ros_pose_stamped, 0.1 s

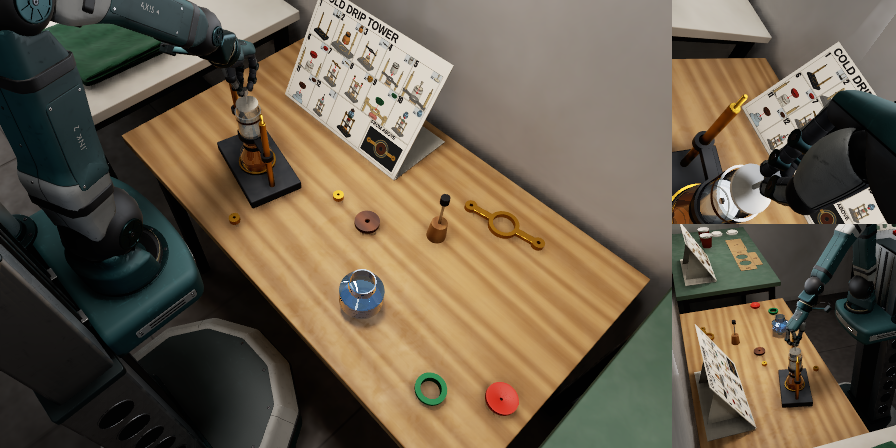R 453 186 259, 0 0 -100, 92 40 0, 2, tips 15 35 124, 24 47 125, 6 56 125. Base. Camera 15 -549 966, 39 41 -82, 72 -69 0
pose: {position: {x: 0.4530, y: 0.1865, z: 0.2590}, orientation: {x: -0.549, y: -0.836, z: 0.001, w: 0.000}}
gripper: {position: 0.0016}
thumb: {thumb_x: 0.0148, thumb_y: 0.0350, thumb_z: 0.1240}
index: {index_x: 0.0235, index_y: 0.0474, index_z: 0.1247}
middle: {middle_x: 0.0057, middle_y: 0.0558, middle_z: 0.1253}
base: {forward: 0.0000, left: 0.0000, turn_left: 0.000}

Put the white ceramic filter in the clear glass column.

pose: {position: {x: 0.4529, y: 0.1880, z: 0.2514}, orientation: {x: -0.550, y: -0.835, z: 0.001, w: 0.003}}
gripper: {position: 0.0000}
thumb: {thumb_x: 0.0157, thumb_y: 0.0440, thumb_z: 0.1212}
index: {index_x: 0.0234, index_y: 0.0485, index_z: 0.1245}
middle: {middle_x: 0.0053, middle_y: 0.0488, middle_z: 0.1215}
